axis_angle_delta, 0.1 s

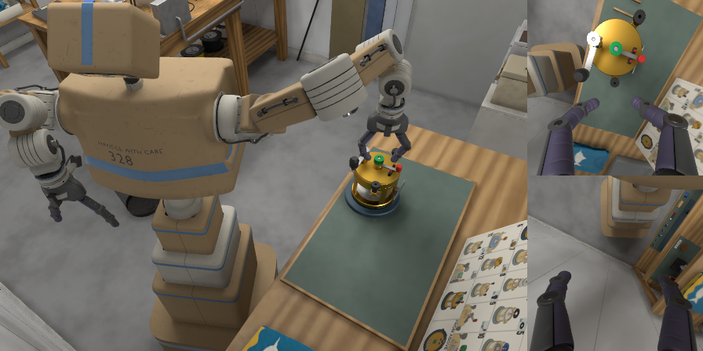R 266 -101 286, 0 0 -100, 0 100 0, 126, tips 0 -74 146, 0 74 147. L -8 592 275, -1 1 -100, 5 100 1, 47, tips 0 32 146, 0 -31 146. Base. Camera 727 461 999, -66 -16 -74, -15 98 -8

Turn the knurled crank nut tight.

right position: -0.1 0.0 0.0
left position: -0.1 0.0 3.1; rotation: -0.92 -0.40 0.05 0.4; gripper: 5.0; thumb: 0.0 0.1 0.0; index: 0.0 -0.2 0.0
base: 0.0 0.0 0.0
